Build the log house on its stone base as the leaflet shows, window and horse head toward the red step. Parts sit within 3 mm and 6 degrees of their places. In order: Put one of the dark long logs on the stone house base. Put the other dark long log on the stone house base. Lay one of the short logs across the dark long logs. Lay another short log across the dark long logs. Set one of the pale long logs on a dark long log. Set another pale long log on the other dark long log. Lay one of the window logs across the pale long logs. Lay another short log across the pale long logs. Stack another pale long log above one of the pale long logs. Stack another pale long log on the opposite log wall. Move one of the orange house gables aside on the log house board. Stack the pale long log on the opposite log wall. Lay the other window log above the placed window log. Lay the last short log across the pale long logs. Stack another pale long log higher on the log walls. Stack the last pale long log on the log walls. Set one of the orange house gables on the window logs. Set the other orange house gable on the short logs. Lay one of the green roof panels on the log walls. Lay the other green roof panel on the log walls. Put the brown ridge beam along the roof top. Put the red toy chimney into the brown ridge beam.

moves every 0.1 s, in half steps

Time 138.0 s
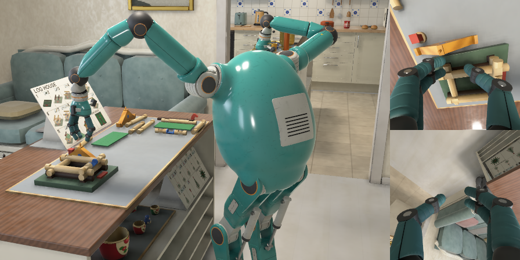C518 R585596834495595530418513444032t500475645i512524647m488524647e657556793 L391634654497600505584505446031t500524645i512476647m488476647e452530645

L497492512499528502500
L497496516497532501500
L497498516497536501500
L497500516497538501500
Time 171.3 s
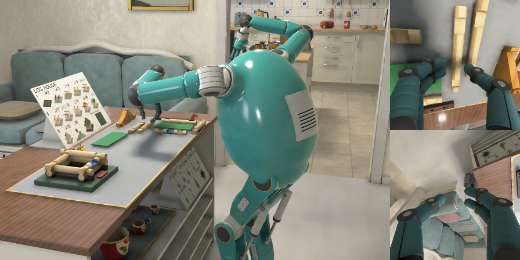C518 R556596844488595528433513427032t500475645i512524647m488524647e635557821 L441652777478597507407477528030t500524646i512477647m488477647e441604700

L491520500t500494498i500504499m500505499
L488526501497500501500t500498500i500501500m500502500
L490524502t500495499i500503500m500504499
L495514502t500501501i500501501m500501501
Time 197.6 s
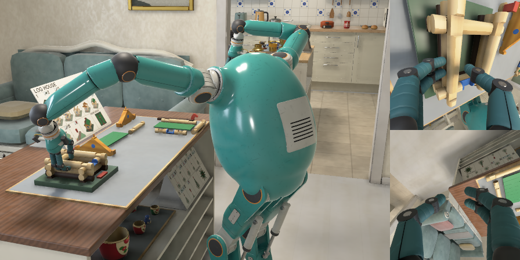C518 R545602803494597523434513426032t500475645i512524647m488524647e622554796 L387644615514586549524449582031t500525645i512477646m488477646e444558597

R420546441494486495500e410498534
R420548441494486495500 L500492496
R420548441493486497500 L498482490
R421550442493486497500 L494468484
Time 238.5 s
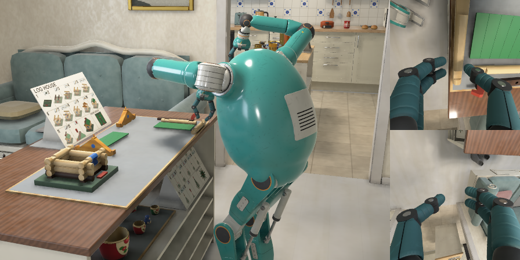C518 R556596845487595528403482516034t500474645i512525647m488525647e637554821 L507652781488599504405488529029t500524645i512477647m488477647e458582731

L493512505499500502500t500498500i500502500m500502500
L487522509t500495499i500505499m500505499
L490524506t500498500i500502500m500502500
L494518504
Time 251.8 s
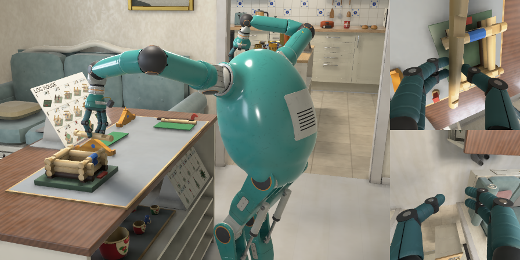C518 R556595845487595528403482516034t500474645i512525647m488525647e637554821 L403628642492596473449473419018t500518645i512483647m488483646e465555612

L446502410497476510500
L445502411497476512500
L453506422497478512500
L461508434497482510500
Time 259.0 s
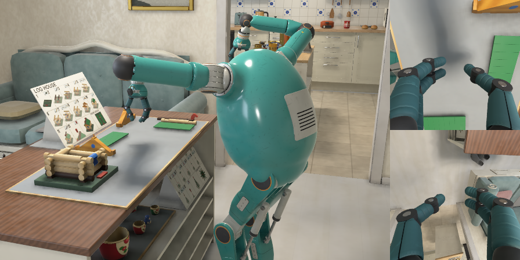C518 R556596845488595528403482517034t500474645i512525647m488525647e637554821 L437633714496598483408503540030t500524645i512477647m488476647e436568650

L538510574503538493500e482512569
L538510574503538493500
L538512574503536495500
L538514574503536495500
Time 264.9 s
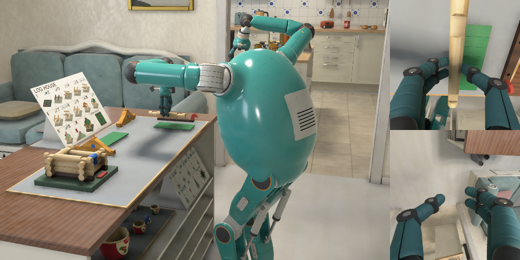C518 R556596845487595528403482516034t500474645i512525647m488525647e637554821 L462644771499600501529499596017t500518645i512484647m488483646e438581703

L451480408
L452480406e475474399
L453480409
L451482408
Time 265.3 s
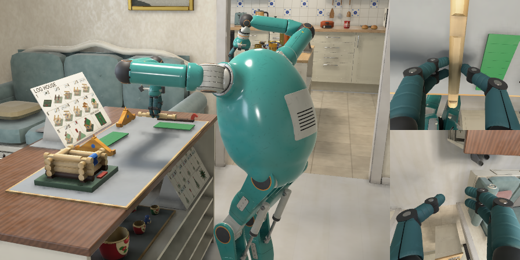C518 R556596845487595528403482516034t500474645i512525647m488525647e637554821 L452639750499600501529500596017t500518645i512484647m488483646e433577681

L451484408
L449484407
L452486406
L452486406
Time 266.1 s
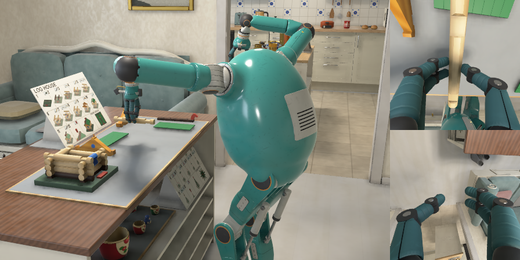C518 R556596845487595528403482516034t500474645i512525647m488525647e637554821 L431633710500600500529500596017t500518645i512484647m488483646e441567638

L451490408
L450490405
L452490406
L451490408
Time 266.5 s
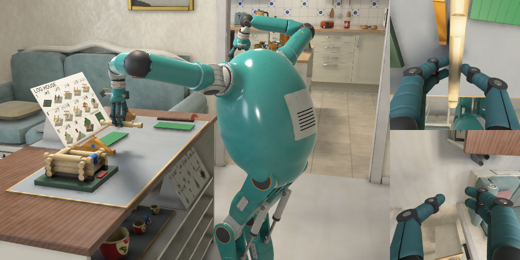C518 R556596845487595528403482516034t500474645i512525647m488525647e637554821 L421631689500600500529500596017t500518645i512484647m488483646e452560624

L451492408
L449494407
L450494405e534488472
L452494406
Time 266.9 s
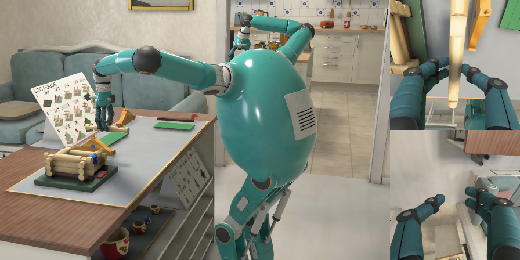C518 R556596845487595528403482516034t500474645i512525647m488525647e637554821 L410630668500600500529500596017t500518645i512484647m488483646e460556616

L451496408
L450498405
L451500408
L458502417
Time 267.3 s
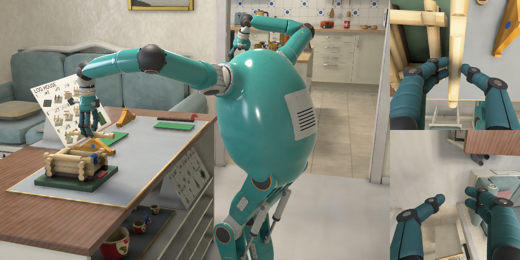C518 R556596845487595528403482516034t500474645i512525647m488525647e637554821 L400629648500600500529499596017t500518645i512484647m488483646e464555614

L464506432
L474510452
L483512470
L492508485
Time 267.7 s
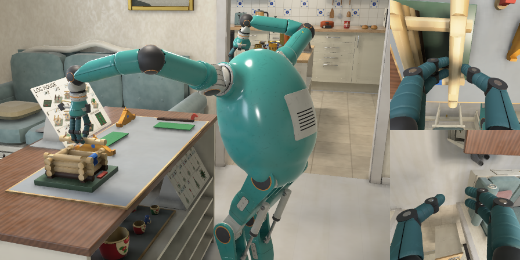C518 R556596845487595528403482516034t500474645i512525647m488525647e637554821 L395631639500600500529500596017t500518645i512484647m488483646e463555614

hold
hold
hold
L499512502499498502500
L501526503
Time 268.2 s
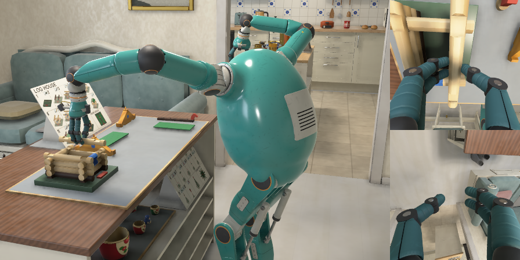C518 R556595845487595528403482516034t500474645i512525647m488525647e637554821 L395632639499600500529500596017t500518645i512484647m488483646e463555614

L501528503499498502500
L499522502499498502500
L499518502
L499516502
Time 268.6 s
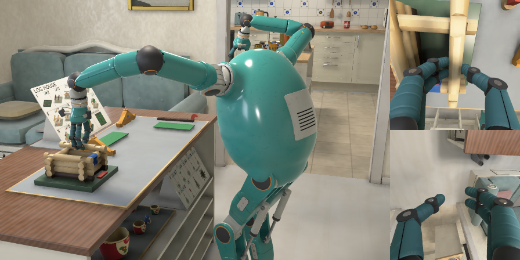C518 R556596845487595528403482516034t500474645i512525647m488525647e637554821 L395637639498600499528501596017t500518645i512484647m488483646e462556615

L500512500
L500506500
L500502500
hold
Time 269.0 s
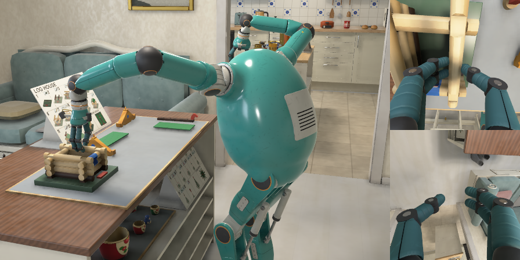C518 R556596845487595528403482516034t500474645i512525647m488525647e637554821 L395639639499600499528501596017t500518645i512484647m488483646e462556615

hold
Lt500494498i500505499m500504499
L500500500t500501500i500501500m500501500
Lt500502500i500499500m500499500
Lt500503500i500497500m500497500
Lt500503500i500496500m500496500
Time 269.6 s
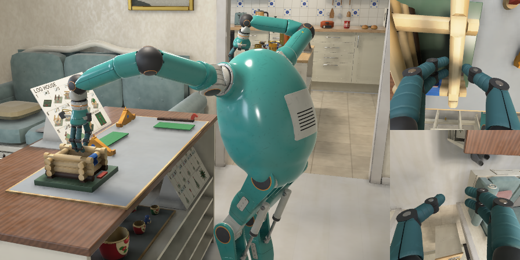C518 R556596845487595528403482516034t500474645i512525647m488525647e637554821 L395639639498600499528501596022t500521646i512482647m488481647e462556615

Lt500505500i500494500m500494500
Lt500504500m500496500
hold
hold
hold
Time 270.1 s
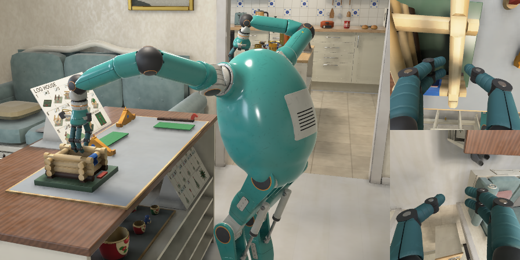C518 R556596845487595528403482516034t500474645i512525647m488525647e637554821 L395639639498600499528501596031t500525646i512476647m488477647e462556615

L500496500i500500499
L500488500
L502474501
L500458504
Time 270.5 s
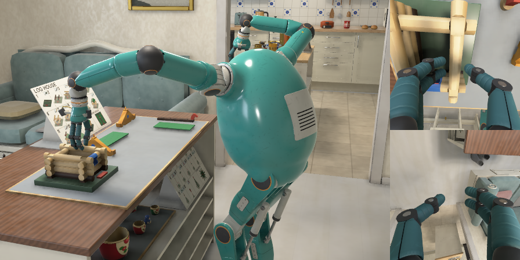C518 R556596845487595528403482516034t500474645i512525647m488525647e637554821 L395635639498600499528501596031t500525646i512477646m488477647e462555615

L499458526
L499470557500502500500
L499484584501504498500
L499498595
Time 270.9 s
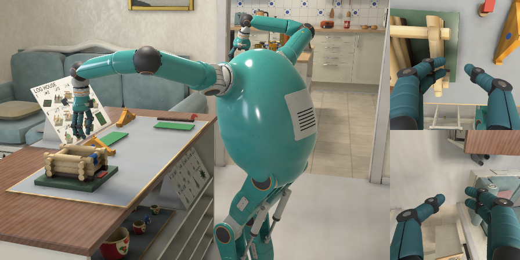C518 R556596845487595528403482516034t500474645i512525647m488525647e637554821 L394629653499600500529500596031t500525646i512476646m488477647e460556616

L498508597501502498500
L498512597
L498514597500504500500
L498518597500504500500
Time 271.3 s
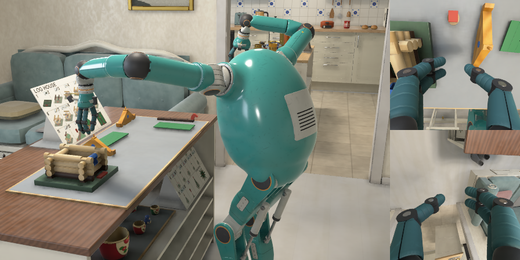C518 R556595845487595528403482516034t500474645i512525647m488525647e637554821 L394632674499600500531500595031t500525646i512476646m488477647e451562624

L498520588e458524551
L497520574501502498500e467516546
L498518559
L501516540
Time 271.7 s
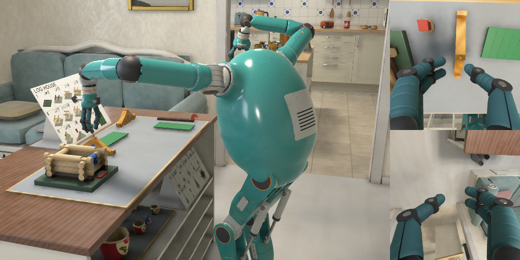C518 R556595845487595528403482516034t500474645i512525647m488525647e637554821 L393637689500600500532500595031t500525646i512476646m488477647e443566634

L499512524
hold
hold
hold
hold
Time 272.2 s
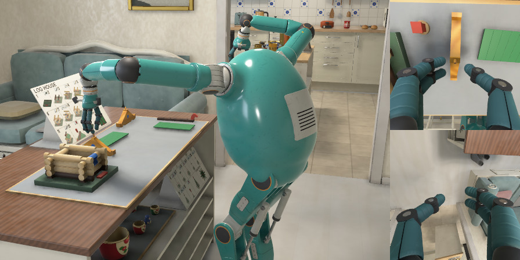C518 R556596845487595528403482516034t500474645i512525647m488525647e637554821 L393638691500600500532500595031t500525646i512476646m488477647e442567636

L500514500
L500528500
L498542499
L497548501
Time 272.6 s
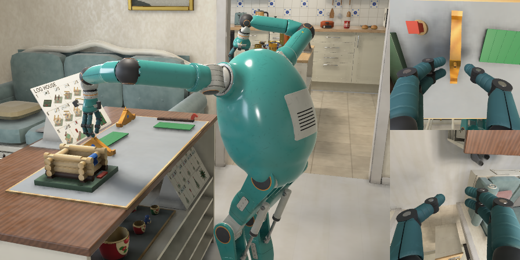C518 R556596845487595528403482516034t500474645i512525647m488525647e637554821 L393643691500600500532500595031t500525646i512476646m488477647e441569636

L499544502
L500534500499500502500
L498524499
L500514500
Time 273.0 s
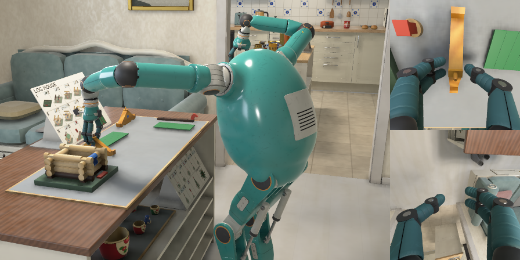C518 R556596845487595528403482516034t500474645i512525647m488525647e637554821 L393651691500600500532501595031t500525646i512476646m488477647e440572637

L500506500
hold
hold
hold
Lt500495500i500504500m500505500
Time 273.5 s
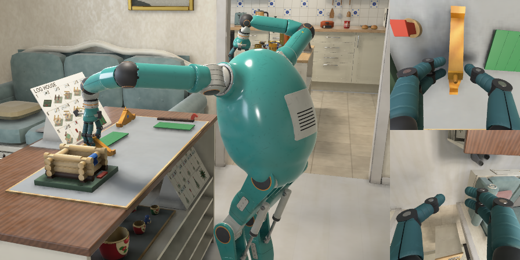C518 R556596845487595528403482516034t500474645i512525647m488525647e637554821 L393652691500600500532500595031t500525646i512477646m488477647e440572637

hold
Lt500495500i500504500m500505500
Lt500495500i500504500m500505500
Lt500495500i500504500m500505500
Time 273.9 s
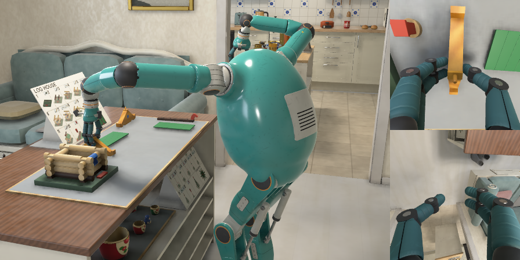C518 R556596845487595528403482516034t500474645i512525647m488525647e637554821 L393652691500600500532500595020t500519646i512481646m488482647e440572637

Lt500499500i500504500m500505500
Li500504500m500500499
Lt500495498i500502499m500504498
Lt500489496i500504498m500506497
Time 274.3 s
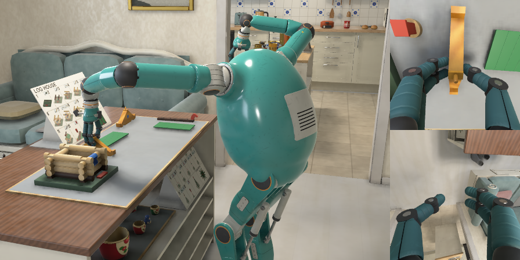C518 R556596845487595528403482516034t500474645i512525647m488525647e637554821 L393652691500600500532501595019t500519646i512483647m488483647e440572637

Lt500486495i500506497m500509497
L500494500
L500484500t500489496i500508498
L502466496500498500500
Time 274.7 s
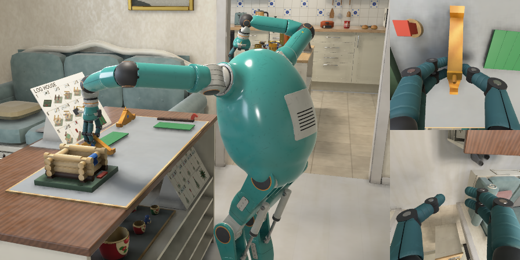C518 R556596845487595528403482516034t500474645i512525647m488525647e637554821 L393649691500600500532501595017t500517645i512483646m488483647e441571637

L503448490500494500500m500510497
L504432478500486500500
L508424461500474500500
L510428447500466500500
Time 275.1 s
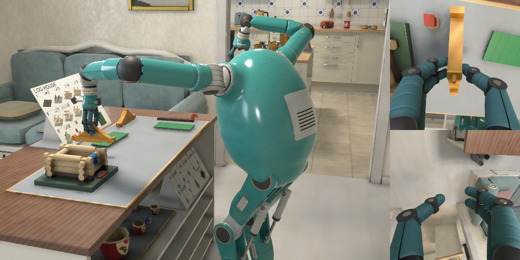C518 R556596845487595528403482516034t500474645i512525647m488525647e637554821 L394635685499600500518501598017t500517645i512483646m488483647e444566632

L514440444501462498500
L512454443499462497500
L511460445498462499500
L510464443500462500500
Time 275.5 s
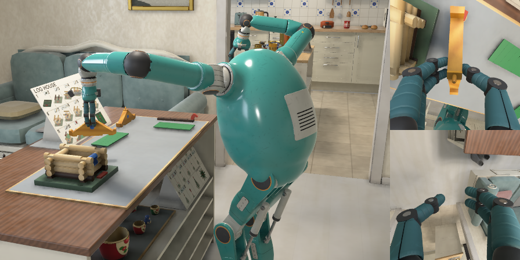C518 R556596845487595528403482516034t500474645i512525647m488525647e637554821 L397624672499600499489501599017t500517645i512483647m488483647e451561624

L512468443500462500500
L512472443501462498500
L512474443501462498500
L512478443498462499500
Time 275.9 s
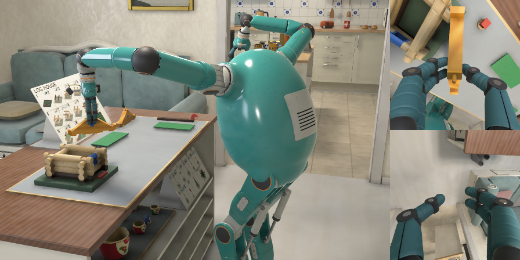C518 R556596845487595528403482516034t500474645i512525647m488525647e637554821 L399618660500600500461500592017t500517645i512483647m488483647e459556617

L512480443498462499500
L512482443500462500500
L510484443500462500500e534492476
L510486443500462500500e531494477
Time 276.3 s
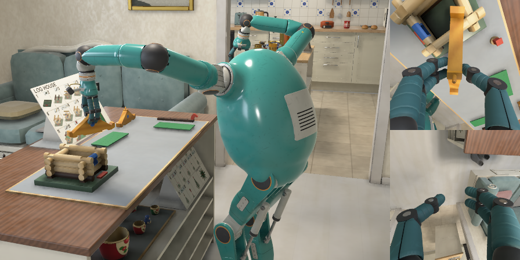C518 R556596845487595528403482516034t500474645i512525647m488525647e637554821 L402615648500600499437500577017t500517645i512483647m488483647e466553612

L511488445500462500500e531492482
L512492443500462500500
L511494445500464500500
L510496443500462500500
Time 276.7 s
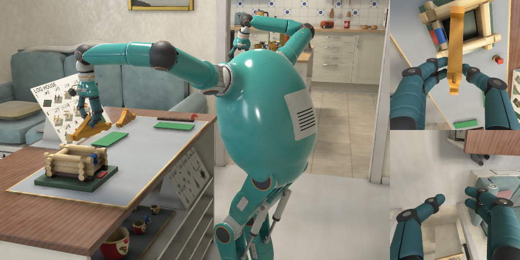C518 R556595845487595528403482516034t500474645i512525647m488525647e637554821 L404613636500600500418500557017t500517645i512483647m488483647e473551609

L510504443500462500500
L510510447500464500500
L509516453500470500500
L508522466498478499500
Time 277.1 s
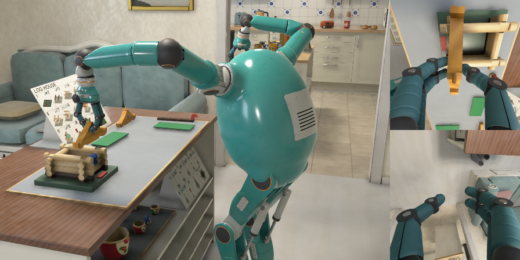C518 R556596845487595528403482516034t500474645i512525647m488525647e637554821 L407616625500600500406500534017t500517645i512483647m488483647e478549607

L503528479500486500500
L503524490500492500500
L502512496
hold
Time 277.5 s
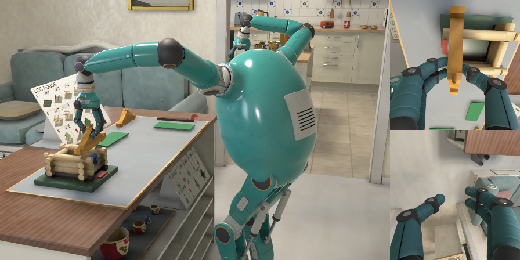C518 R556596845487595528403482516034t500474645i512525647m488525647e637554821 L407620623500600499404500529017t500517645i512483647m488483647e479549606

hold
L500512500499500497500e494508499
L499524502497502496500e488510501
L499526502497502496500
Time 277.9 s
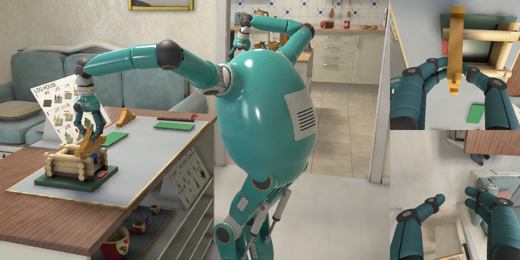C518 R556596845487595528403482516034t500474645i512525647m488525647e637554821 L407623623502600498405502530017t500517645i512483647m488483647e478550607

L500522500i500509496m500509497
L500518500
L499514502
L500510500
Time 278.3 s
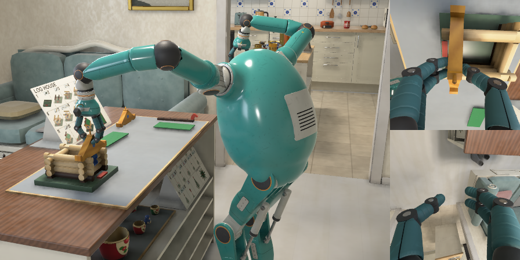C518 R556596845487595528403482516034t500474645i512525647m488525647e637554821 L407627623502600498405503530017t500517645i512483646m488483647e476551607

L500506500
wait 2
L500502500t500492497i500506498m500507498
Lt500497499i500502499m500502499
Lt500501500i500499500m500499500
Lt500502500i500498500m500498500
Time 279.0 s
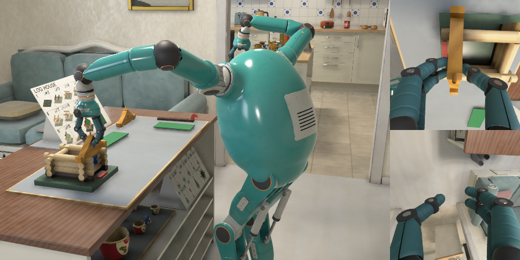C518 R556596845487595528403482516034t500474645i512525647m488525647e637554821 L407627623502600498405503530020t500519646i512481646m488482647e476551607

Lt500503500i500497500m500497500
Lt500504500i500496500m500496500
Lt500505500i500495500m500495500
Li500497500
Lm500498500
